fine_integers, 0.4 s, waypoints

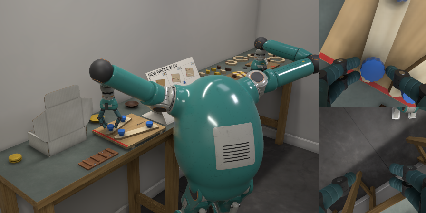R 318 -398 168, 0 0 -100, 0 100 0, 49, tips 0 -34 146, 12 32 147, -12 32 147. L 253 446 64, 0 -1 -100, -46 -89 1, 37, tips 0 28 146, 12 -26 147, -12 -26 146. Base. Camera -1369 654 865, 88 -25 -40, -28 -96 0
31801,-39806,16805,18,31407,8,4875,0,-3368,14560,1151,3217,14666,-1152,3217,14666,25345,44558,6350,30397,-7424,46,3687,0,2774,14556,1152,-2638,14674,-1151,-2608,14643,0,0,0

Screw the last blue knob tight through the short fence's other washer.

31791,-39799,16782,15,31409,9,4917,0,-3329,14571,1151,3253,14671,-1152,3253,14671,25453,44549,6350,30570,6786,124,3173,0,2375,14560,1152,-2148,14679,-1152,-2248,14649,5,-5,-2
